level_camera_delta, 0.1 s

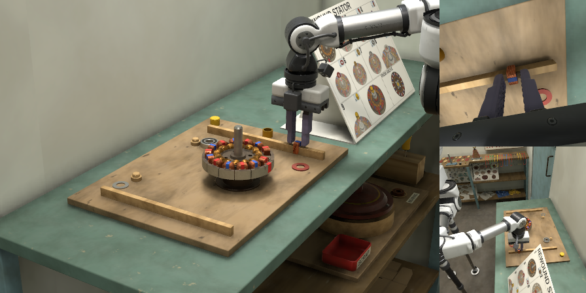R 165 604 1437, 0 100 0, 85 0 -53, 22. Base. Camera 656, 0 40 92, 100 0 0

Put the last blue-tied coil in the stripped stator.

R500500500500500500478
